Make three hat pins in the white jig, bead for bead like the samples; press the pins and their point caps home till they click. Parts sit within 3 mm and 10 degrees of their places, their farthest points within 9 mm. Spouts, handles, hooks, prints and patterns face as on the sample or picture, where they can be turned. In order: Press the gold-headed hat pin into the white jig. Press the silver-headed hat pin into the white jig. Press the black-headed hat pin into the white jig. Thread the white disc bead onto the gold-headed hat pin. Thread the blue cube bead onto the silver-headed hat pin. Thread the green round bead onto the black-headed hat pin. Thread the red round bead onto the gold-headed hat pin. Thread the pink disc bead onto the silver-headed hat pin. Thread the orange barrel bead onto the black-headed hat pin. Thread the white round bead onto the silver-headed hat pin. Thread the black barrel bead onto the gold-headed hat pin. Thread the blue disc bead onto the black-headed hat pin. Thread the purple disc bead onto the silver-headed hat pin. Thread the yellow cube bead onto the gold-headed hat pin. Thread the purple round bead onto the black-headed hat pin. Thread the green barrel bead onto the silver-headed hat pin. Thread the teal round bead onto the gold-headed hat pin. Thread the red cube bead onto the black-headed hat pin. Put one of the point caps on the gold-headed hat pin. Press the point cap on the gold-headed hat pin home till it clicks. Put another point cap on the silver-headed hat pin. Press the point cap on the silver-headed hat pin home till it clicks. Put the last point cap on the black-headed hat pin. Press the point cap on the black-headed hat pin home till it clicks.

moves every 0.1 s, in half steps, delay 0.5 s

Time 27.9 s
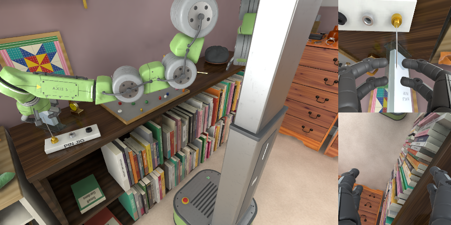C533 R616613557501600500407500536126t518426647i518574647m482574647r482426647e594569486 L373592402469579553414500450022t518519631i518481631m482481630r482519630e467557388

L555512602506482505500
L555514602506482505500
L555512602506482505500
L555514602506482505500m500499500r500501500
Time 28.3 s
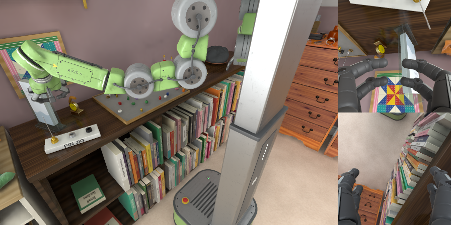C533 R616613557501600500407500536126t518426647i518574647m482574647r482426647e594569486 L380583416462576552419499442022t518519631i518481631m482481630r482519630e476561394

L555514602506482505500
L555514602506482505500
L553512601506482505500
L553512601506482505500t500501500i500499500
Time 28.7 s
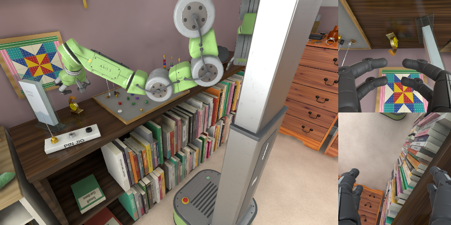C533 R617613557501600500407500536126t518426647i518574647m482574647r482426647e594569486 L391585438452573548428498431024t518520631i518480631m482481630r482519630e493569402

L553512601505484504500
L554514600505484504500
L551512596506482505500
L546512587506484505500
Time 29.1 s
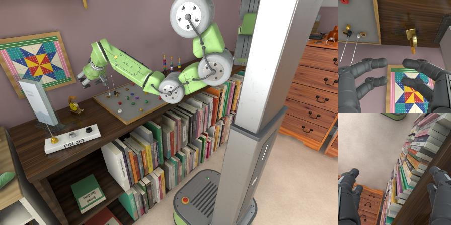C533 R617613558501600500407500536126t518426647i518574647m482574647r482426647e594569486 L402588459443569544438498421024t518520631i518480631m482480630r482520630e505573405

L536506567505488504500
L525504545503492504500
L514502522502496501500
hold
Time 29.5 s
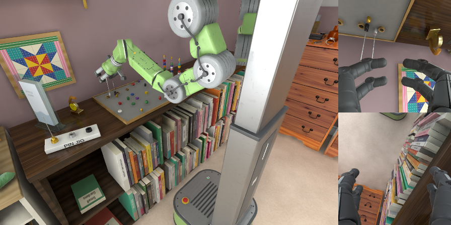C533 R617613557500600500407500536126t518426647i518574647m482574647r482426647e594569486 L413591480435566538448499414025t518521631i518479631m482480630r482520630e508575409

hold
hold
hold
hold
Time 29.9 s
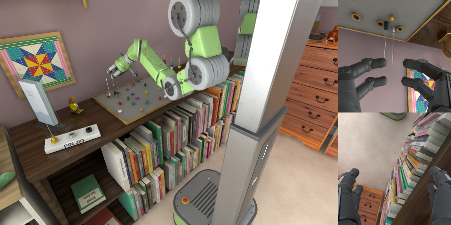C533 R617614558500600500407500536126t518426647i518574647m482574647r482426647e594569486 L420592495430563533457500410026t518521631i518479631m482480630r482520630e508575414

L498498495
hold
hold
hold
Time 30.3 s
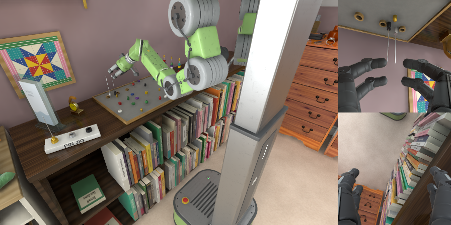C533 R617613557500600500407500536126t518426647i518574647m482574647r482426647e594569486 L421593496430563533457500410026t518521631i518479631m482480630r482520630e508575415

L482496505
L464494514
L452492521
L449490522
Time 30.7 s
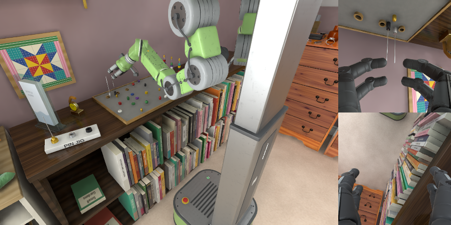C533 R617614558500600500407500536126t518426647i518574647m482574647r482426647e594569486 L421593496430563533457500410026t518521631i518479631m482480630r482520630e508575415

L447488521
L450490520
L448500519
L450512520
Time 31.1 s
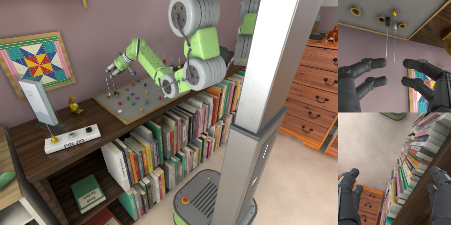C533 R617614558500600500407500536126t518426647i518574647m482574647r482426647e594569486 L415592499430563533457500410026t518521631i518479631m482480630r482520630e504574419

L465552512
L485590504
L499610497
L504602497
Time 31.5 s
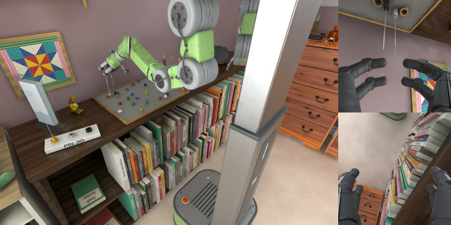C533 R617614558500600500407500536126t518426647i518574647m482574647r482426647e594569486 L404591504430563533457500410026t518521631i518479631m482480630r482520630e496571426

L504580497
L503554499
L501528498
hold
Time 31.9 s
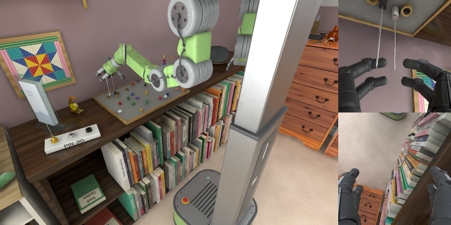C533 R617614558500600500407500536126t518426647i518574647m482574647r482426647e594569486 L399603506430563533458500409026t518521631i518479631m482480630r482520630e494572428

hold
hold
hold
L499510497
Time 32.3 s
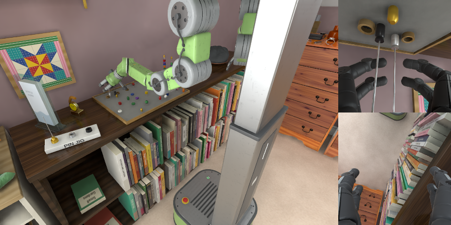C533 R617613557500600500407500536126t518426647i518574647m482574647r482426647e594569486 L399618506430563533457500409026t518521631i518479631m482480630r482520630e494576427

L499524497
L499530497
L501524498
L501512498
L501504498
hold
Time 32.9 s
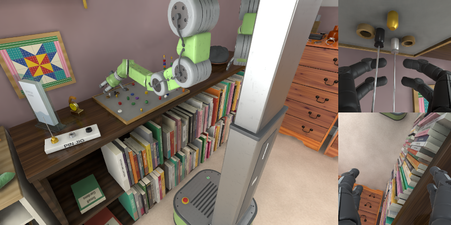C533 R617614557500600500407500536126t518426647i518574647m482574647r482426647e594569486 L399620506430563533457500410026t518521631i518479631m482480630r482520630e494577427

Lt500497500i500503500m500503500r500498500
Lt500495500i500505500m500505500r500495500
Lt500495500i500505500
Lt500496500i500505500m500505500r500495500
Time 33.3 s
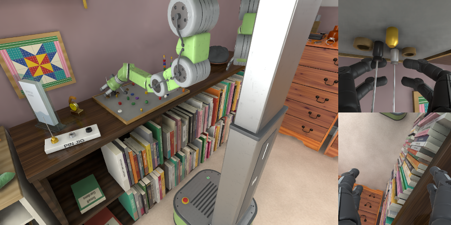C533 R617614558500600500407500536126t518426647i518574647m482574647r482426647e594569486 L399624506430563533457500410026t518521631i518479631m482480630r482520630e494578427

Lt500497500i500505500m500505500r500495500
Lt500497500i500505500m500505500r500495500
Lt500497500i500505500m500505500r500495500
Lt500496500i500505500m500505500r500495500
Lt500502499i500500499m500505500r500495500
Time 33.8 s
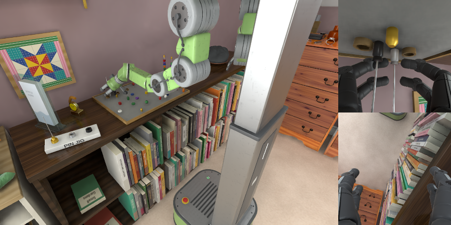C533 R617614558500600500407500536126t518426647i518574647m482574647r482426647e594569486 L399624506430563533457500410018t518516631i518483631m482483630r482517630e494578427

Lt500502499m500505500r500495500
Lt500499499i500503499m500501500r500499500
Lt500495498i500507497m500503497r500497497
Lt500492497i500510495m500506495r500494495
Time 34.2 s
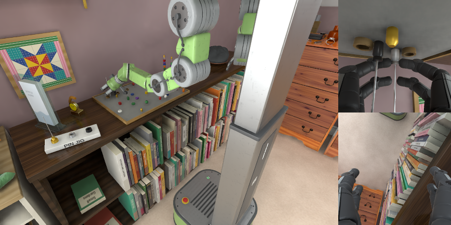C533 R617614558500600500407500536126t518426647i518574647m482574647r482426647e594569486 L399624506430563533457500410010t518513631i518488631m482489630r482511630e494578427

Lt500492496i500512493m500509494r500491494
hold
hold
L501472498t500493496
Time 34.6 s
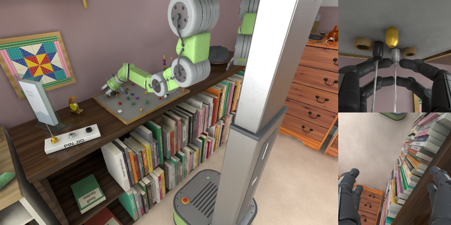C533 R617614558500600500407500536126t518426647i518574647m482574647r482426647e594569486 L399624506430563533457500410010t518514631i518488631m482493631r482507631e494578427

L501444498
L501410498
L500392496
L499380488
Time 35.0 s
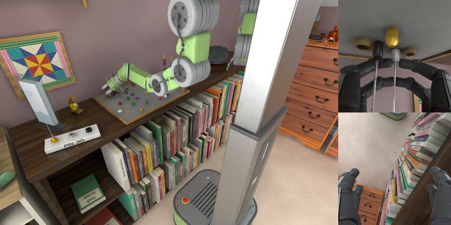C533 R617614558500600500407500536126t518426647i518574647m482574647r482426647e594569486 L399624506430563533457500410007t518512630i518489631m482494629r482506629e494578427

L497390474
L492426438500510500500
L487466404500518500500
L486502384500522500500
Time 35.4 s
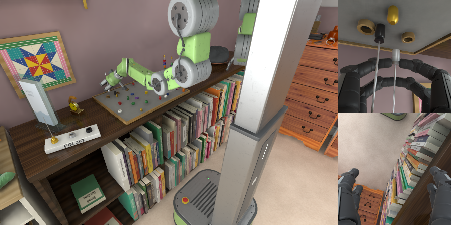C533 R617614558500600500407500536126t518426647i518574647m482574647r482426647e594569486 L399612506430563533457500410007t518512630i518489631m482494629r482506629e494574427

L485516381500522500500
L486526382500522500500
L486528384500522500500
L485528386500522500500
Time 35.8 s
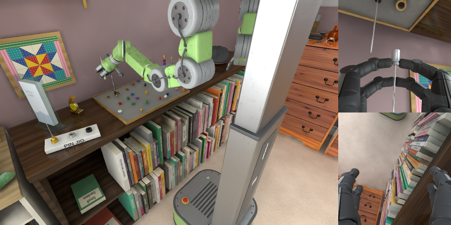C533 R617614558500600500407500536126t518426647i518574647m482574647r482426647e594569486 L398594501430563535455500411007t518512630i518489631m482494629r482506629e495571424

L486526384500520500500
L487526385500520500500
L488528383498522499500
L487526385498522499500
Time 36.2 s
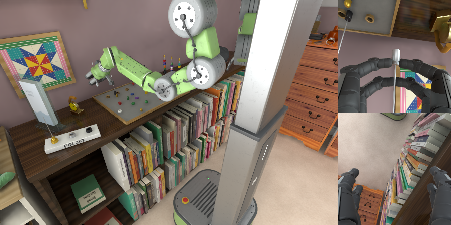C533 R617613557500600500407500536126t518426647i518574647m482574647r482426647e594569486 L395596477437563546441500419007t518512630i518489631m482494629r482506629e500575411

L487526385500522500500
L487526385500522500500
L487526385500520500500
L486526391500518500500
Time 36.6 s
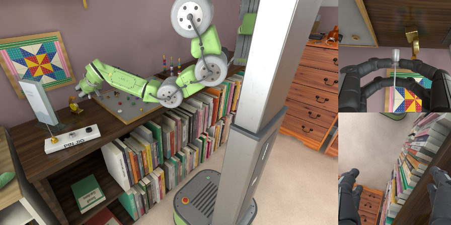C533 R617614558500600500407500536126t518426647i518574647m482574647r482426647e594569486 L392602454444563555430501429007t518512630i518489631m482494629r482506629e501577404

L488526401500516500500
L492526425498510499500
L497524452
L502516479
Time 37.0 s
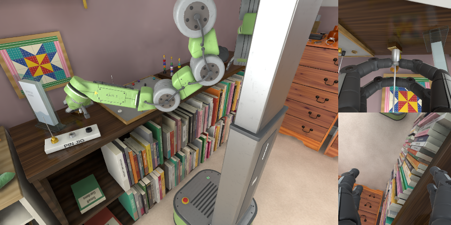C533 R617613557500600500407500536126t518426647i518574647m482574647r482426647e594569486 L390607431454563563420500441007t518512630i518489631m482494629r482506629e495577398

L502504492
hold
hold
hold
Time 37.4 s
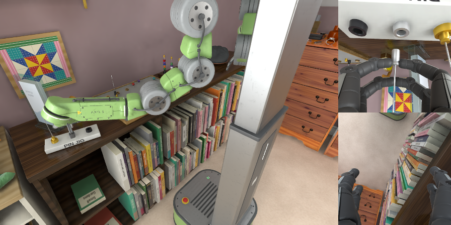C533 R616613557500600500407500536126t518426647i518574647m482574647r482426647e594569486 L387613411461562568413500450007t518512630i518489631m482494629r482506629e486575390

hold
L502498501
L504498502
hold
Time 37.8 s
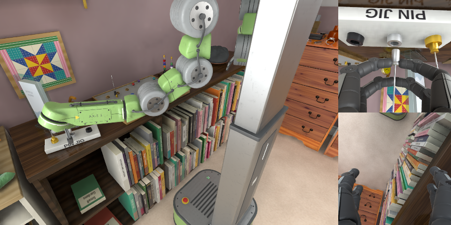C533 R617613557500600500407500536126t518426647i518574647m482574647r482426647e594569486 L387615408461563567413500450007t518512630i518489631m482494629r482506629e485575389

hold
hold
L503506499
L504514500
L504518500
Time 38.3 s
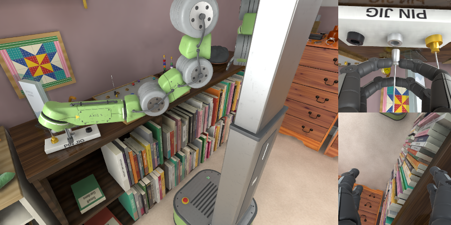C533 R616613557500600500407500536126t518426647i518574647m482574647r482426647e594569486 L387615409461563567413500450007t518512630i518489631m482494629r482506629e485575390

L503516499
L501514498
L501512498
L501508498
hold
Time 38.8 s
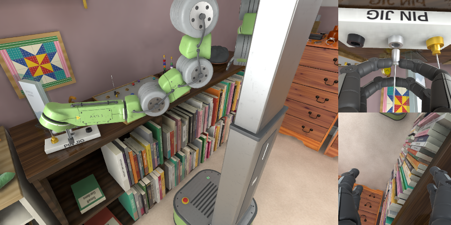C533 R617613557500600500407500536126t518426647i518574647m482574647r482426647e594569486 L387617409461563567413500450007t518512630i518489631m482494629r482506629e485576390

hold
hold
L503506499t500488493i500519487m500515490r500485490
L503516499t500481487i500528478m500524481r500477481
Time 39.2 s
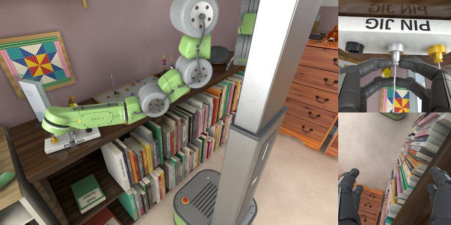C533 R617613557500600500407500536126t518426647i518574647m482574647r482426647e594569486 L387620409461563567413501450007t518512630i518489631m482494629r482506629e485576390

L502522501t500479485i500530475m500526478r500474478
L503528499i500531474m500526478
Lt501480486i500531475
L503526499i500531476
Lt501480486
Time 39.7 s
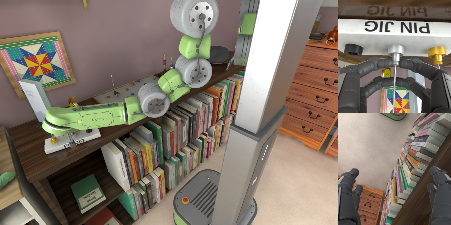C533 R617613557500600500407500536126t518426647i518574647m482574647r482426647e594569486 L387621409461563567413500450007t518512630i518489631m482494629r482506629e485577390

L503524499
L504514497
L504504497
L504496497
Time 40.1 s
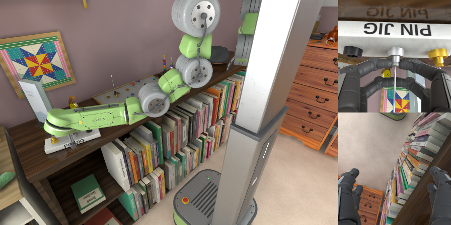C533 R617614558500600500407500536126t518426647i518574647m482574647r482426647e594569486 L387621409461563567414500450006t517511629i518489629m482495629r482505628e484577389

L504492497
L504492497
L504492497
hold
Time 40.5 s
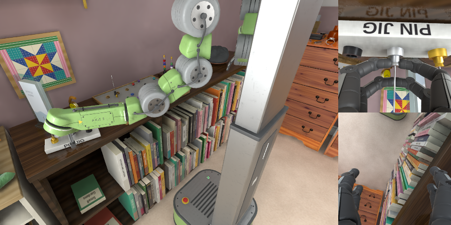C533 R617614558500600500407500536126t518426647i518574647m482574647r482426647e594569486 L387621409461563567414500450006t518511629i518489630m482495629r482505628e485577390

hold
L504496497t501484489i500525482m500521485r500479485
L504498497499500502500t500494497i500510495m500508496r500492496
Lt500501500i500501500m500501500r500499500
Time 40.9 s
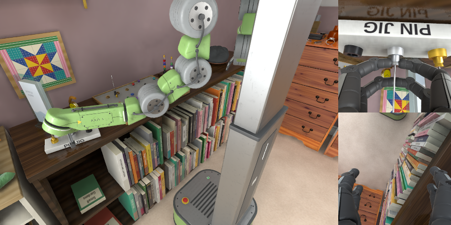C533 R616613557501600500407500536126t518426647i518574647m482574647r482426647e594569486 L387621409462563567413501450005t518511630i518489631m482495629r482505628e485577390

Lt500501500i500499500m500499500r500501500
Lt500502499i500498499m500498499r500502499
Lt500502499i500498499m500498499r500502499
Lt500505499i500495499m500493500r500507500
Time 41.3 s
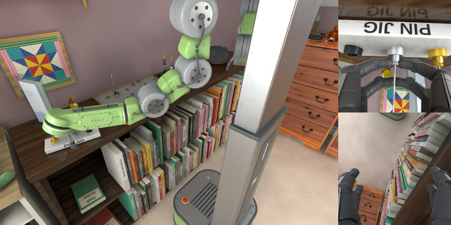C533 R616613557501600500407500536126t518426647i518574647m482574647r482426647e594569486 L387621409461563568413500450006t519511631i518490631m482495629r482505629e485577390

Lt500508500i500492500m500489501r500510501
Lt500504500i500494500r500509502
Li500497500r500506501
Lr500503501
